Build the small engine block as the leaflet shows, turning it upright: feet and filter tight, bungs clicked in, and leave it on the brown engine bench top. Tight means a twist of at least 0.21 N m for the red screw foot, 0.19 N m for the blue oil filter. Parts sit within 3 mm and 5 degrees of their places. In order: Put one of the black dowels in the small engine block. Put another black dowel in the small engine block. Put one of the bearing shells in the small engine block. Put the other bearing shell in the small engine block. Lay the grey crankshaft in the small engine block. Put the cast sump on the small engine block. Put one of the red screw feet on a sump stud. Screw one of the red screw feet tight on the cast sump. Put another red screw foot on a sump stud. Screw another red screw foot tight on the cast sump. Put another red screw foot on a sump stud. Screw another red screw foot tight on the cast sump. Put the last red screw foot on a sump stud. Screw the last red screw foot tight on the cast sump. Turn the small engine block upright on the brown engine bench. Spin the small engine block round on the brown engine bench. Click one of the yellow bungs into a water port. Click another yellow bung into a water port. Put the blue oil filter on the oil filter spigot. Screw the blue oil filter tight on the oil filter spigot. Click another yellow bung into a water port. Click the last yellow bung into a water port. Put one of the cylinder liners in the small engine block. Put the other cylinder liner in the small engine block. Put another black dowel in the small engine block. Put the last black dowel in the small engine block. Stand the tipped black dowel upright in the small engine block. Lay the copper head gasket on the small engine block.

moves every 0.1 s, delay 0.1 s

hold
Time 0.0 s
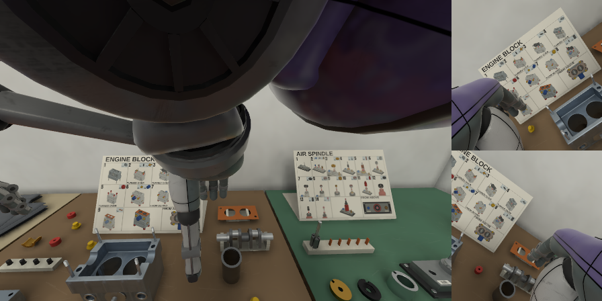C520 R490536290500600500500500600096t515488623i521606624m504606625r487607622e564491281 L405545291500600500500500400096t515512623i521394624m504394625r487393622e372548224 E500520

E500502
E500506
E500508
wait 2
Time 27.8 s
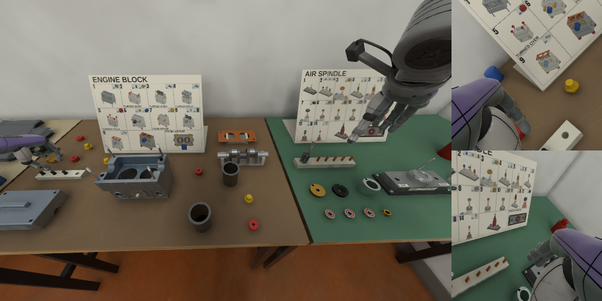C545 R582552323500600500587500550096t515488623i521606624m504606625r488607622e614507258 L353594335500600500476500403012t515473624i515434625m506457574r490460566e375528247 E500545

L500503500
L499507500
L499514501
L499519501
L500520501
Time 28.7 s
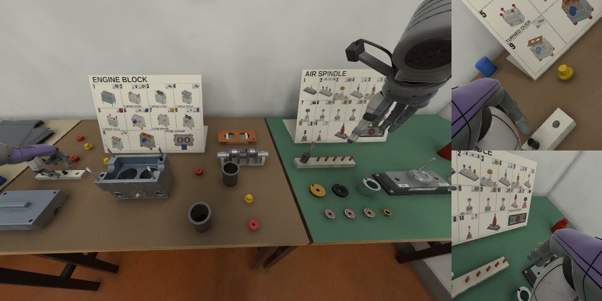C545 R582552323500600500587500550096t515488623i521606624m504606625r488607622e614507258 L352605335500600500476500403012t515473624i515434625m506457574r490460566e376532251 E500545

hold
L500500500
hold
Lt500499500i500502500
Lt500497500i500504500
hold
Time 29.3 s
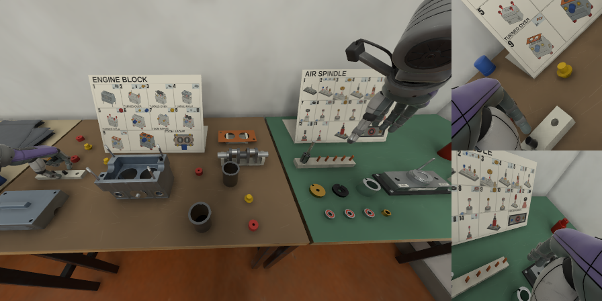C545 R582552323500600500587500550096t515488623i521606624m504606625r488607622e614507258 L352605335500600500476500403012t515473624i515434625m506457574r490460566e376532251 E500545

Lt500497500i500504500
Lt500497500i500504500
Li500504500
Lt499497500i500505500
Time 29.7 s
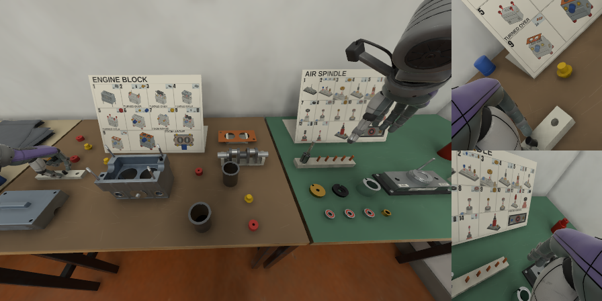C545 R582552323500600500587500550096t515488623i521606624m504606625r488607622e614507258 L352605335500600500476500403006t515469624i516438625m506457574r490460566e376532251 E500545

Lt499497500i500505500
Li501505500
Lt500497500i501505500
Lt501499500i501503499
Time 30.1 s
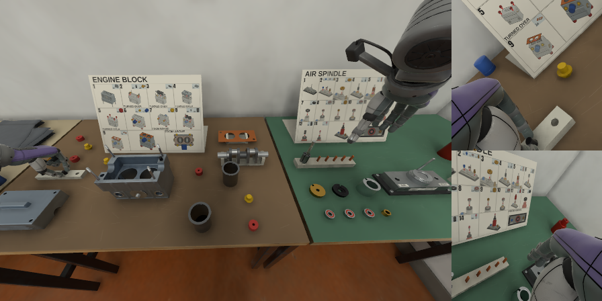C545 R582552323500600500587500550096t515488623i521606624m504606625r488607622e614507258 L352605335500600500476500403001t515466624i516443626m506457575r490460566e376532251 E500545

Lt501493498i501508497m500500498r500500499
Lt502488496i502513494m500500497r500500497
Lt501486495i502513494m500500497
Li502514495m500500497r500500497
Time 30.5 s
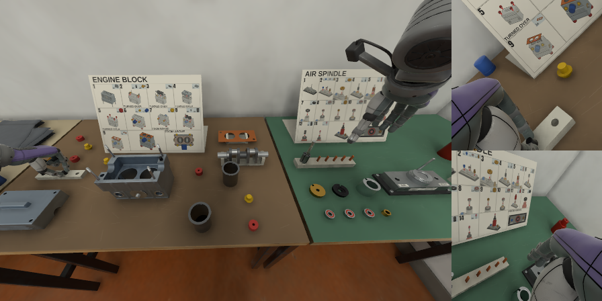C545 R582552323500600500587500550096t515488623i521606624m504606625r488607622e614507258 L352605335500600500476500403000t515465624i516445625m506457572r490460564e376532251 E500545

L500497500m500500497r500500497
L500494500m500500497
L500491500t502488496m500500497r500499497
L500488500
